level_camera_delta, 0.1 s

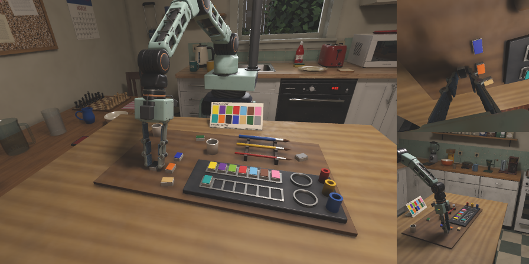R -147 343 507, -8 96 -25, 96 1 -29, 31. Base. Camera 383, -2 45 89, 100 4 0

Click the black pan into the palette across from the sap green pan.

R500499500500500500469 B500500500
